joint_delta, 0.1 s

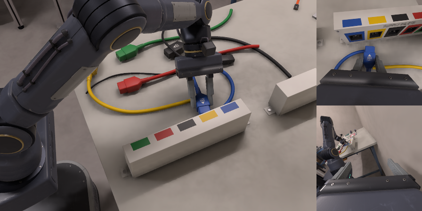R joints 2 27 -9 94 54 86 72, 457 -101 1037, -9 95 -29, 97 1 -25, 110. L joints 86 28 -38 85 57 87 37, 38 641 873, 61 -5 -79, -7 -100 0, 33. Torso joints 438. Camera 491 442 1538, -57 11 -81, 23 97 -4

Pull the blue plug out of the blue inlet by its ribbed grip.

L501501500499500502501467
